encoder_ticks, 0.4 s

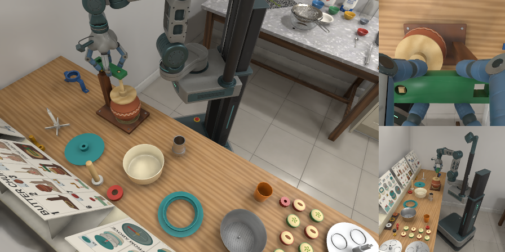R joints -36 32 -13 117 0 76 98, 456 117 282, 0 0 -100, -7 -100 0, 60, tips 0 -39 157, 39 0 157, 0 39 157, -39 0 157. Torso joints 583. Base. Camera 403 948 921, -22 -58 -79, -96 27 7
1637,2412,1900,3381,2050,2911,3164,60,0,-39,157,39,0,157,0,39,157,-39,0,157,583,0,0,2048

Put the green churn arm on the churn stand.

1637,2415,1902,3403,2049,2886,3162,45,0,-29,154,19,1,150,0,19,150,-19,1,150,583,0,0,2048
